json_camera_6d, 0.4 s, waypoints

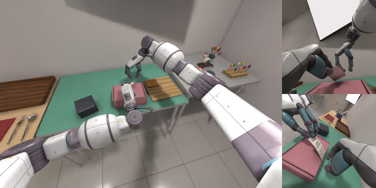R -54 -137 817, 0 69 72, -98 15 -14, 19, tips 21 38 153, 30 78 155, 6 78 155. L -83 -52 703, -12 -36 93, 39 84 37, 0, tips 22 -47 153, 30 -64 155, 6 -65 155. Base. Head -8 46. Camera 636, 0 -70 -72
{"right": {"position": [-0.054, -0.137, 0.817], "rotation": [0.204, 0.704, -0.680, -0.979, 0.150, -0.138], "gripper": 0.019, "thumb": [0.021, 0.038, 0.153], "index": [0.030, 0.078, 0.155], "middle": [0.006, 0.078, 0.155]}, "left": {"position": [-0.083, -0.052, 0.703], "rotation": [0.913, -0.405, -0.041, 0.391, 0.842, 0.372], "gripper": 0.000, "thumb": [0.022, -0.047, 0.153], "index": [0.030, -0.064, 0.155], "middle": [0.006, -0.065, 0.155]}, "base": [0.000, 0.000, 0.000], "head": [-0.139, 0.799]}

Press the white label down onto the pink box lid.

{"right": {"position": [-0.054, -0.137, 0.817], "rotation": [0.204, 0.704, -0.680, -0.979, 0.151, -0.138], "gripper": 0.019, "thumb": [0.021, 0.038, 0.153], "index": [0.030, 0.078, 0.155], "middle": [0.006, 0.078, 0.154]}, "left": {"position": [-0.081, -0.025, 0.721], "rotation": [0.914, -0.405, -0.039, 0.389, 0.842, 0.373], "gripper": 0.000, "thumb": [0.022, -0.052, 0.152], "index": [0.030, -0.061, 0.154], "middle": [0.006, -0.064, 0.154]}, "base": [0.000, 0.000, 0.000], "head": [-0.138, 0.799]}
